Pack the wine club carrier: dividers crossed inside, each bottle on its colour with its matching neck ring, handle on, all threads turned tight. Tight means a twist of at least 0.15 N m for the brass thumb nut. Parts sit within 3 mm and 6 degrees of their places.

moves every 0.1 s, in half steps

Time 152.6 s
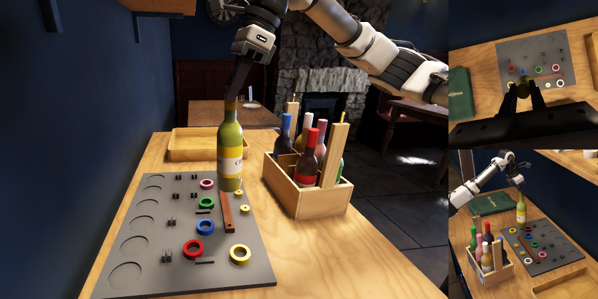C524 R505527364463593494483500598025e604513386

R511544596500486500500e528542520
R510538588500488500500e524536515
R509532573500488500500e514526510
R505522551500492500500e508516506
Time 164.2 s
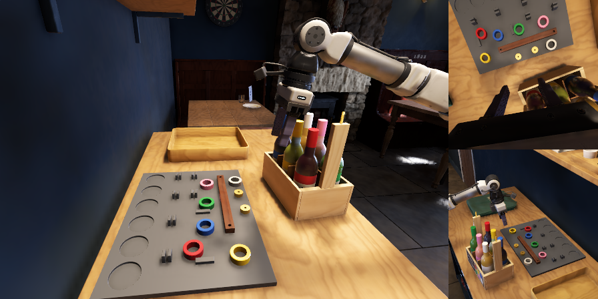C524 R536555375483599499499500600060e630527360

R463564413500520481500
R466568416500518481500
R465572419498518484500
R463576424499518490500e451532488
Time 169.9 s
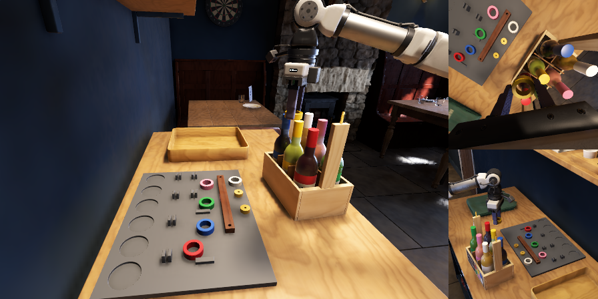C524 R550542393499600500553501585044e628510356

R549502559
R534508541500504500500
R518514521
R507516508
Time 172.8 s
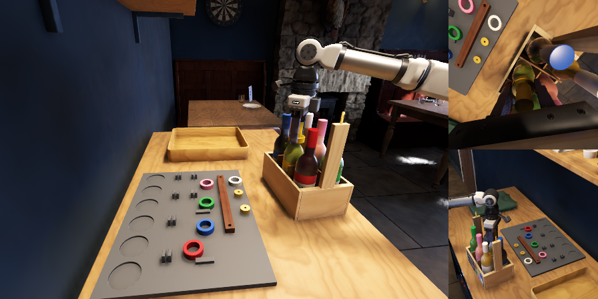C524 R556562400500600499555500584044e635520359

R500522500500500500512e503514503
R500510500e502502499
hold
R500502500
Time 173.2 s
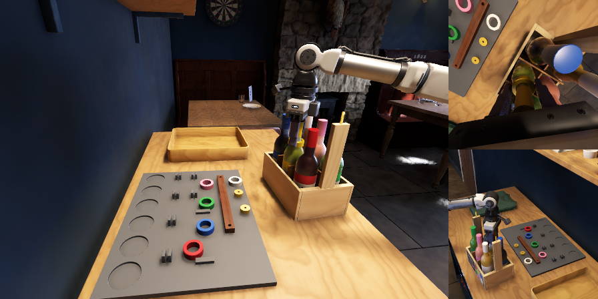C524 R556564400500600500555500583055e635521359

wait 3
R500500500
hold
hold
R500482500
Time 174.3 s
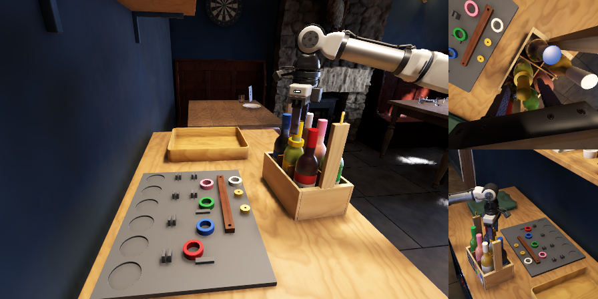C524 R556553400500600500555500583056e633517359

R499446498500500500504
R494458496
R486468490e485476493
R469472477
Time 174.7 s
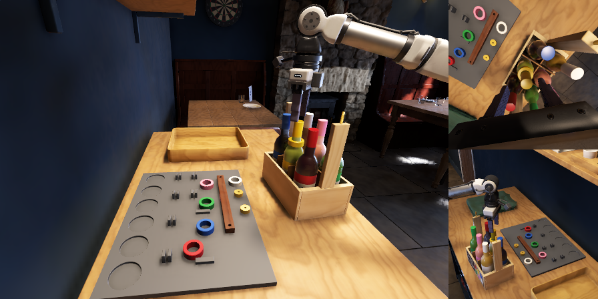C524 R554545399500600500555500583060e631512357

R449472465500498500500
R429480451
R418492442
R413512435500502500500e441500483
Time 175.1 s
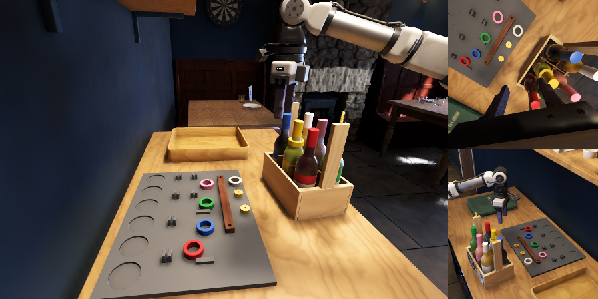C524 R541541390500600499554500584060e620510354

R416528436e447508483
R419540438501502502500e446516485
R421548439e446522485
R425556439500502500500e450528484
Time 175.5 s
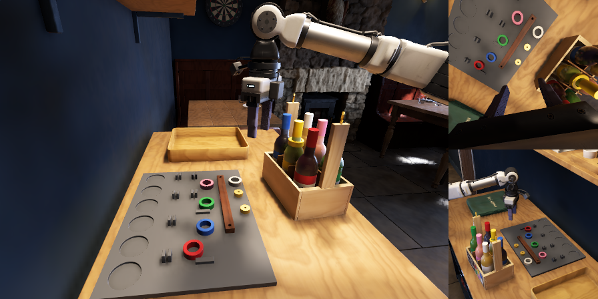C524 R522550375500600500555500583060e608512351

R428558441e445528481
R431564442e448532480
R433566443501502502500e455532480
R439572441e457536481
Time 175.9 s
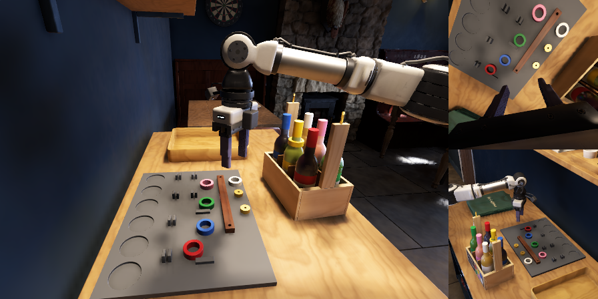C524 R508564362500600500557500582060e597519347

R441574442e456536477
R446578443e455536476
R448578444
R451580445
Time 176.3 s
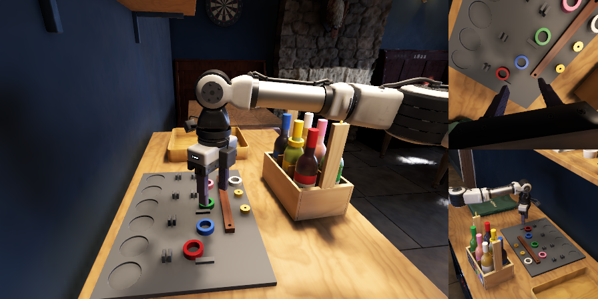C524 R496580350500600500557500582060e588527342

R453580445
R459574449
R464562458
R475542471
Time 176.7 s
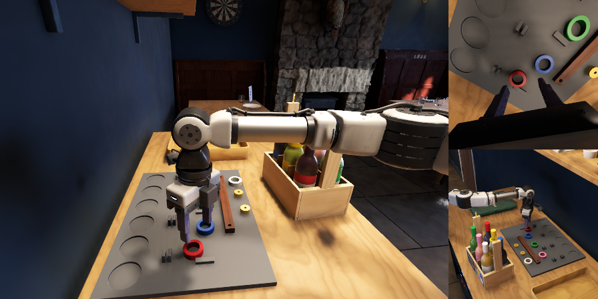C524 R488595340500600500557500582060e579535335

R484526480
R493512492
hold
hold
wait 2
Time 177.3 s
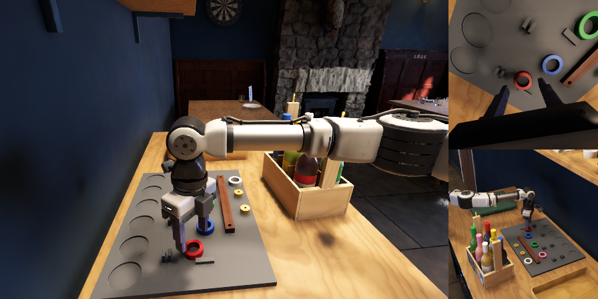C524 R487597339500600500557500582060e577537333

R500510500e500498500
R499522498502502499500
R499532498
R499536498500500500500
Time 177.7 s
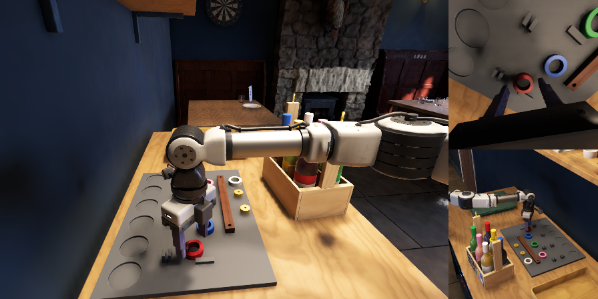C524 R487602338500600500558499582060e577538333

R500530500
R500520500
hold
hold
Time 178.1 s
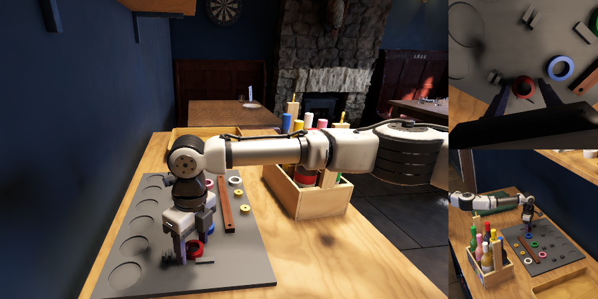C524 R487606338500600500557500582060e577541332

R501500502500500500492
hold
hold
hold
R500500500500500500492
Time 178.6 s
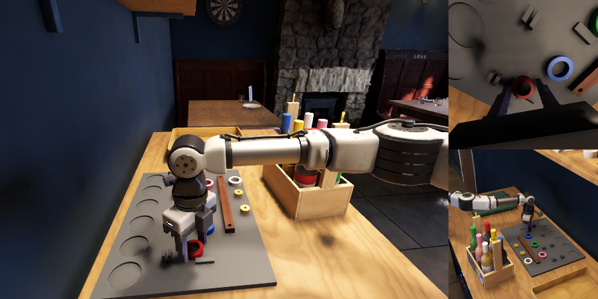C524 R487606338500600500557500582052e577541332

hold
R500500500500500500492
hold
R500500500500500500492
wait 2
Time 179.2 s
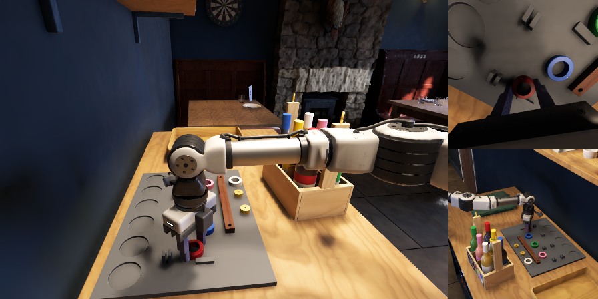C524 R487606338500600500557500582043e577541332

R500486500
R503472501
R515458505500502500500
R529450509500506500500e530472532
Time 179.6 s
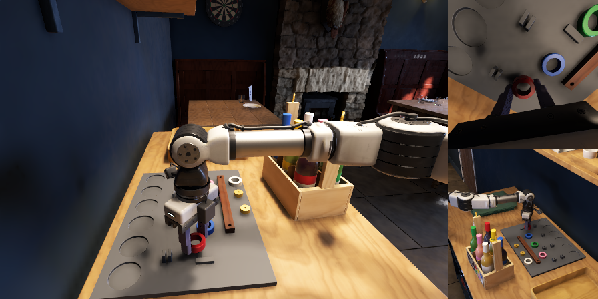C524 R489600339500600500558500581043e579539334

R545434518500508500500e546462545
R559422524500510500500e560456551
R569416527499510498500e562456548
R571414528499510498500e564458543
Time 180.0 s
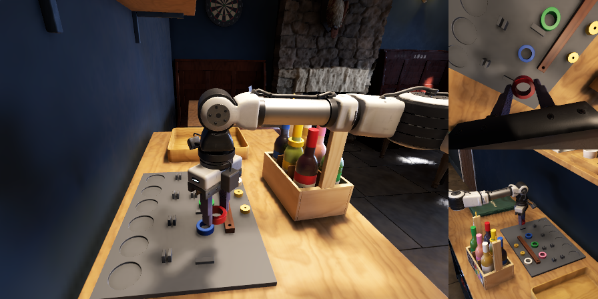C524 R501583344500600501564500577043e590530344

R573416532499512498500e569460539
R574418535497512499500e570458535
R575418539497512499500
R576420541500512500500
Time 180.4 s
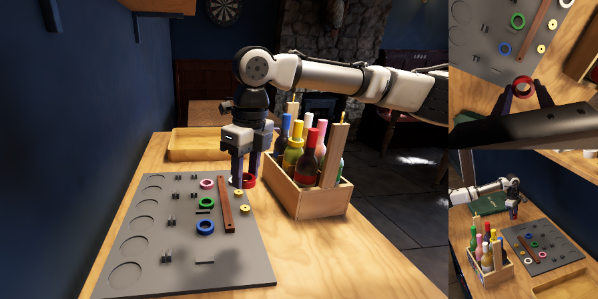C524 R517566352500600500570500571043e605521352

R575422545500512500500
R575424550499510498500e565462515
R576428552499510498500e559460511
R576432554499512498500e560466508
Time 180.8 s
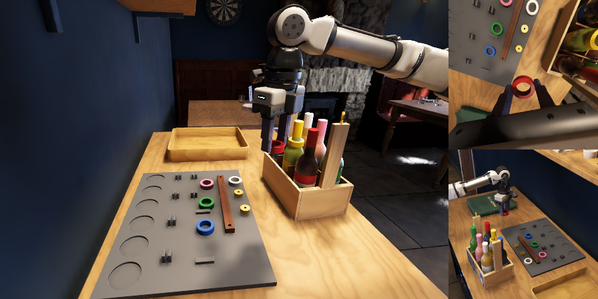C524 R530552361500600500575500566043e619514355

R579442557500512500500e567470508
R583454562500512500500e575456501
R588470562500510500500e577464500
R587486560499510498500e573486502
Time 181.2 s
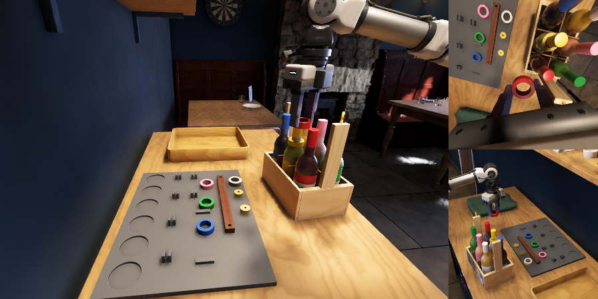C524 R550542375499600500580500559043e634506356

R571498549499508498500e556500503
R551506537500506500500e541504502
R529514522
R512516509
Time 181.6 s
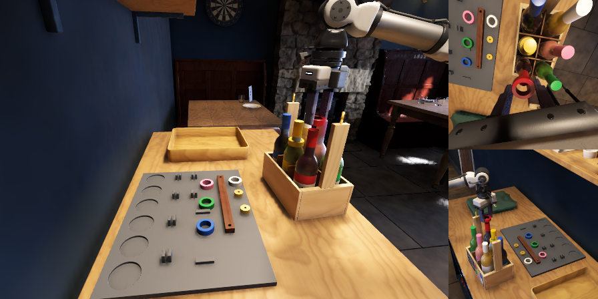C524 R560543382500600500583500556043e644507357

R501512502
hold
hold
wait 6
R500502500
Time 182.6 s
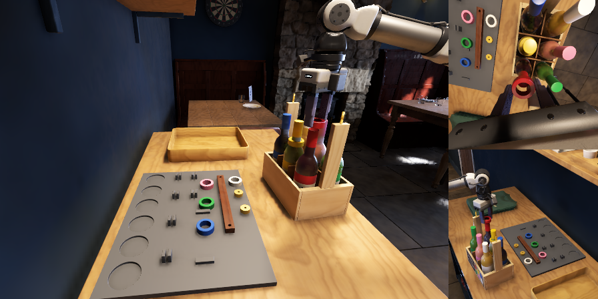C524 R560544382500600500583500556043e644508357

R500506500499500498500
R501508502
R499510503
R499510503
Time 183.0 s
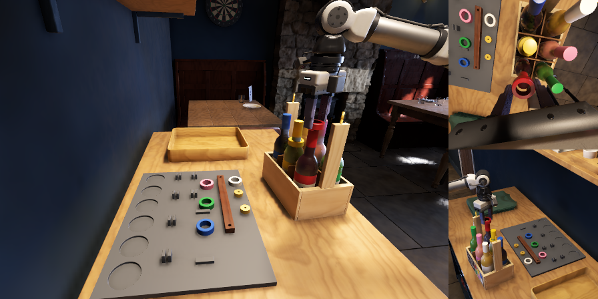C524 R560546382500600500583500556043e644509357

R500508500
R500506500
R500506500
hold
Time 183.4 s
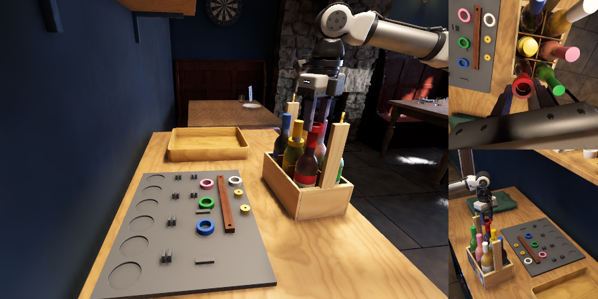C524 R559547382500600500583500556043e644510357

hold
hold
R500516500
R500532500
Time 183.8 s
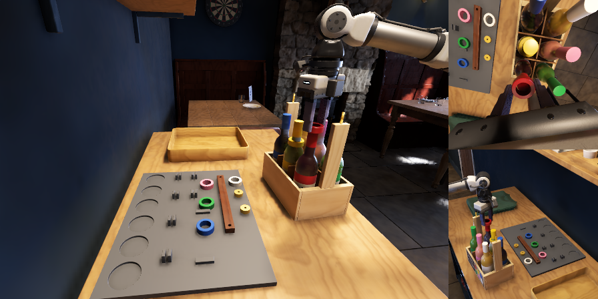C524 R559548382500600500583500556043e644510358

R500546500e510520505
R502550499e508520506
R502552499e508522506
R501550502e506522504
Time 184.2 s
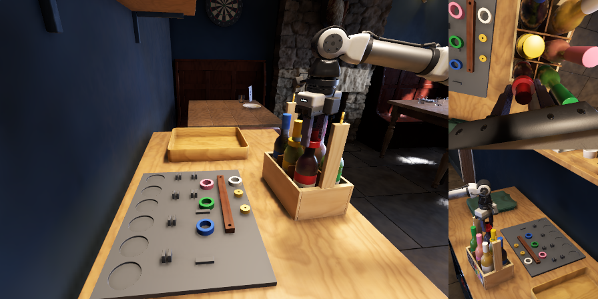C524 R560559382501600500583500556043e646515359

R499536503
R500524500500500500513
hold
hold
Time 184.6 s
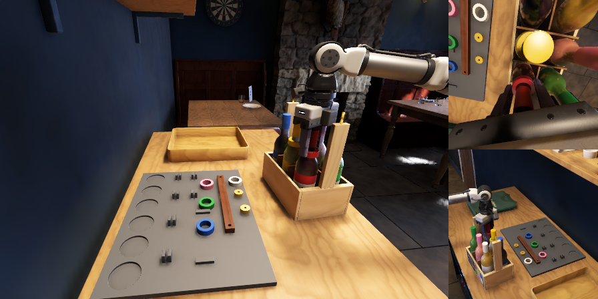C524 R560564382501600500583500556043e646518359

R500500500
hold
hold
hold
hold
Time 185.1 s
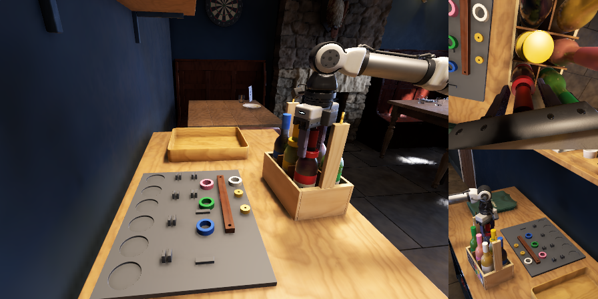C524 R560564382501600500583500556056e646518359

R500482500
R500462500
R500446500
R500442500
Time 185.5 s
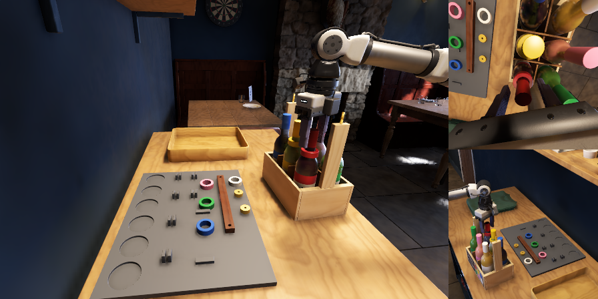C524 R560556382500600500583500556056e646515359

R500440500e491468493
R498444501500500500504e493470492
R491454499500496500500e485474493
R483466500500492500500
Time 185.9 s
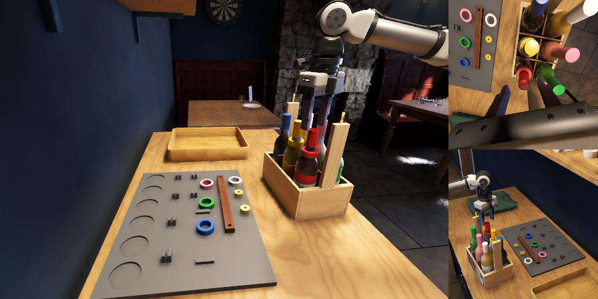C524 R559546382500600500582500557056e643509357

R461472499500484500500
R439474496500476500500
R416484491500468500500
R403498490500464500500e401496484
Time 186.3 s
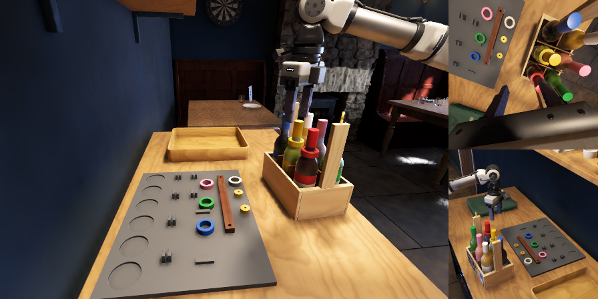C524 R545541381500600499569500572060e631507356

R397518484500464500500e400504480
R397532479500464500500e405516476
R402548475502464499500e408526475
R406554474503466501500e414526473
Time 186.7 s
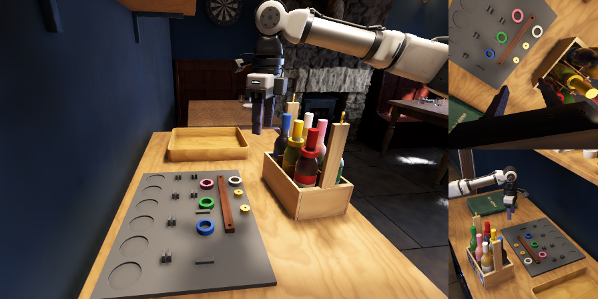C524 R524548376501600500548500588060e610510351

R412562472501466502500
R417566470501466502500
R425574469501468502500
R431580467501468502500
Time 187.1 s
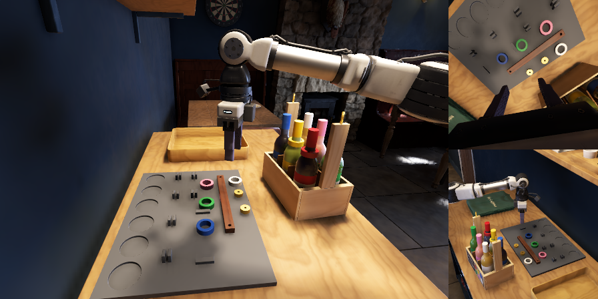C524 R507563370500600499526500597060e594518345

R443588465500468500500
R451592464500466500500e462540477
R458594464501466502500
R464594464501466502500
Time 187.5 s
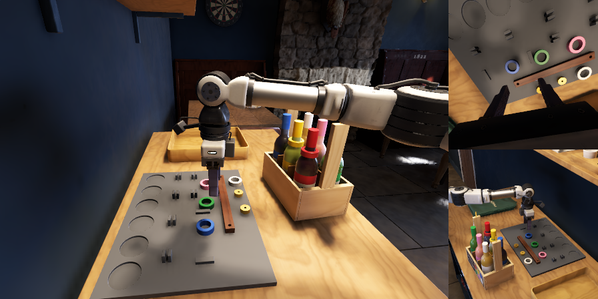C524 R497582362500600500501500600060e585527340

R470588464500468500500
R476574468500474500500
R484552478501482502500
R491532486501488502500
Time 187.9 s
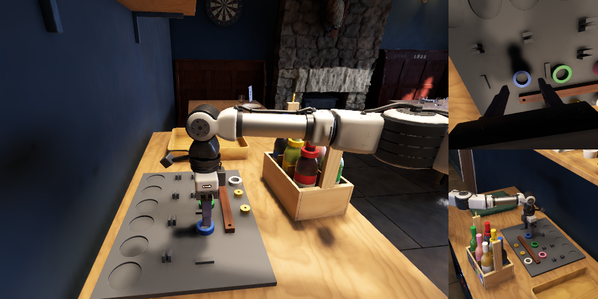C524 R493596357500600500485500599060e581536337

R496514495
hold
R500500500500500500500
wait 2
R500510500
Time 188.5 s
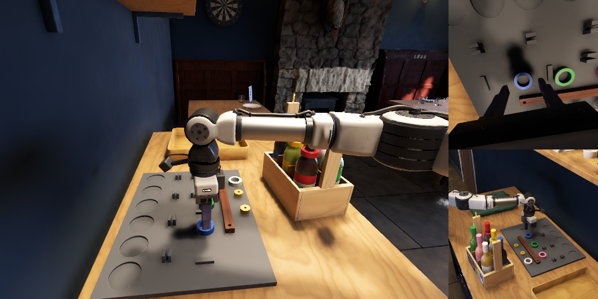C524 R492597356500600500483500598060e581537336

R500522500
R500532500
R500534500e495510498
R500528500
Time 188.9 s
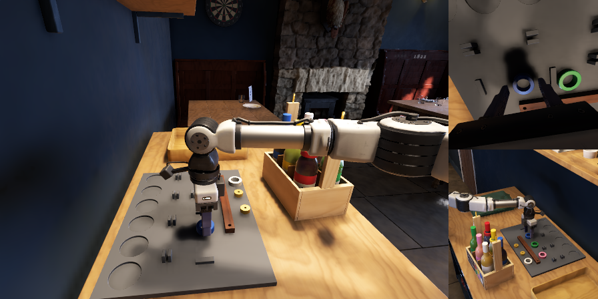C524 R492603356500600500483500598060e581539336

R500518500
R500508500
hold
R500500500500500500492
hold
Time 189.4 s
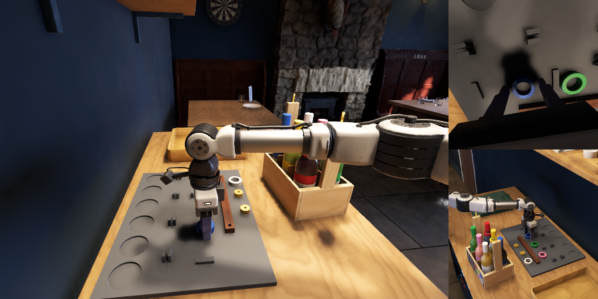C524 R492606356500600500483500598060e580540336

hold
hold
R500500500500500500492
R500500500500500500492
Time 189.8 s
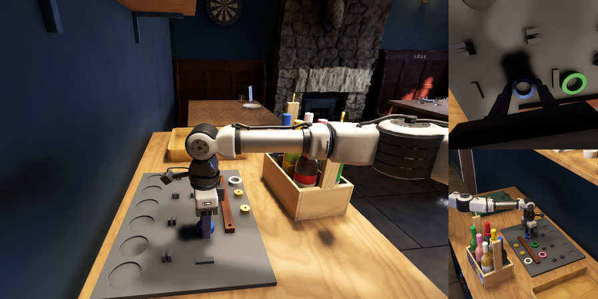C524 R492606356500600500483500598045e580540336

R500500500500500500492
R500500500500500500492
hold
hold
R500500500500500500492
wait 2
R500486500
R501474497500498500500
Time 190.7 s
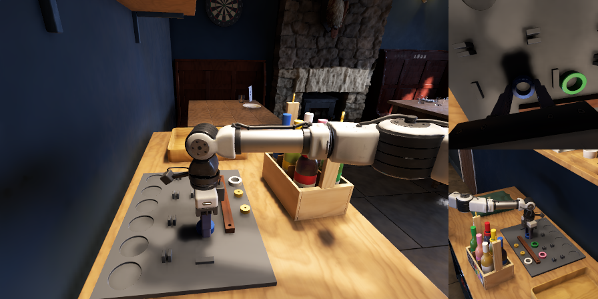C524 R492605356500600500483500598043e580540336

R508464487500496500500
R518458472500492500500
R530446453500484500500
R539438437499480498500e544462535
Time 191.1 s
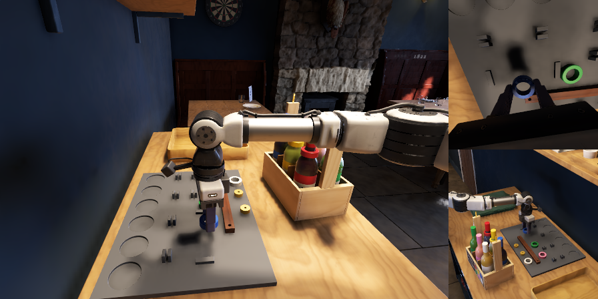C524 R496596350500600500476499597043e586535341

R542430428499478498500
R545430423499478498500
R546428420497476499500
R546430420497476499500e533462516
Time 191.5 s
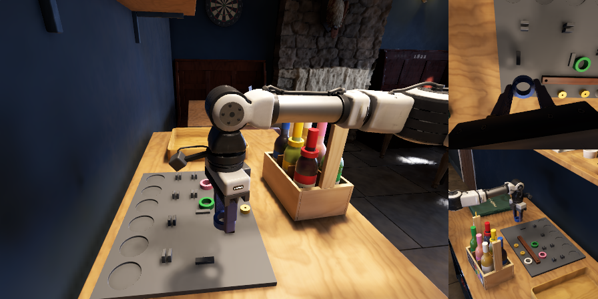C524 R505581335500600501461499592043e595528347

R546430420497478499500e525460510
R545430418499478498500e519464506
R547432418499476498500e513464502
R547434416499476498500e510464499
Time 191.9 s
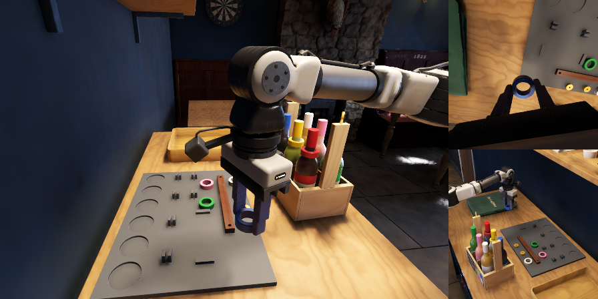C524 R513568320500600501448499585043e600520349

R545432416497476499500e505468496
R543432417497476499500e499468492
R545432416499476498500e496466489
R543434417499476498500e493464486
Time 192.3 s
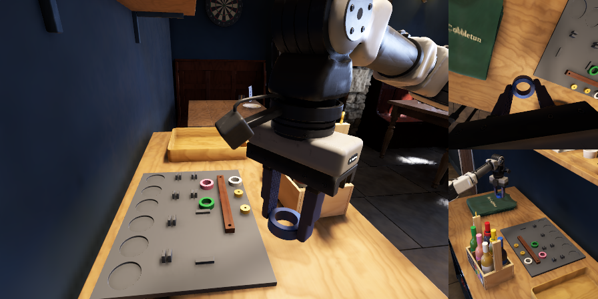C524 R523554303500600500434500575043e600512347

R539440425499478498500e490468484
R532448434497482499500e488474485
R521464452498486501500e489480487
R513476470500492500500
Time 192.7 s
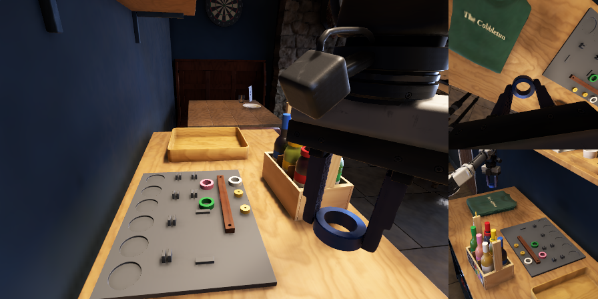C524 R531542288500600500424500565043e598506344

R506490487
R501496496
hold
R500500500
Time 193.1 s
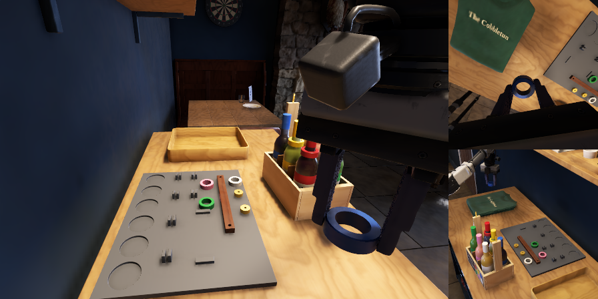C524 R532540286500600500422500563043e598505343

hold
B500499500
B500497500
B500494500
B500492500
